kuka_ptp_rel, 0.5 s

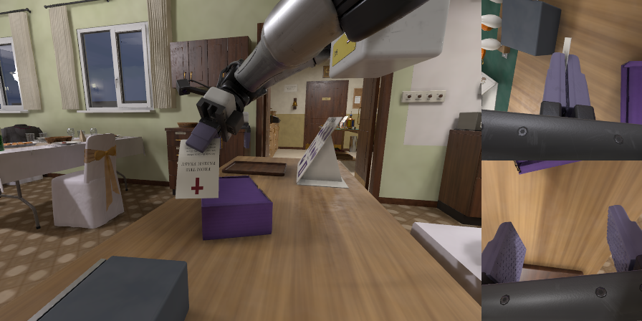R joints 64 16 -93 101 63 -85 -19, 415 15 177, 0 0 -100, 96 27 0, 80. L joints 45 55 -78 124 16 -105 57, 435 330 212, 44 54 -72, 1 -80 -60, 0. Torso joints 459. Base. Camera 309 745 262, 11 -98 -18, -99 -11 0

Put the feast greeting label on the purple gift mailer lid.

L: PTP_REL {A1 0.33, A2 -2.15, A3 -9.89, A4 6.99, A5 -14.51, A6 9.56, A7 -14.99}
L: GRIP(0.0)
